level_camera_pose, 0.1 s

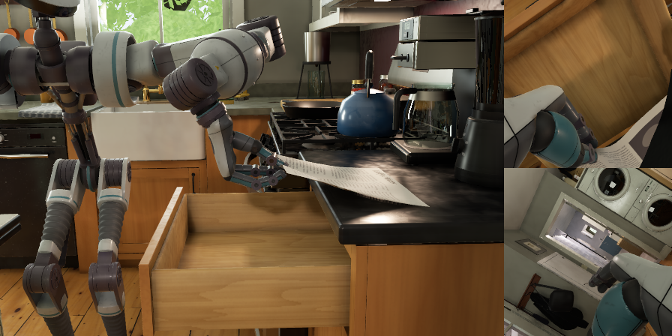R -681 55 998, 93 -6 -35, -35 -3 -93, 119, tips 21 -14 152, 30 130 154, 6 130 155. L 48 243 1065, 94 33 4, 33 -94 -3, 0, tips 21 -48 155, 30 -64 155, 5 -63 156. Camera 1198, 0 22 98, 100 2 0
R330514499593494465465497407119t500500500i500500500m500500500 L512561516594533504533406497000t500500500i500500500m500500500

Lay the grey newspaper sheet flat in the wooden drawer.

R330514500 L503560519594534504534406496001t500490497i500506499m501503499
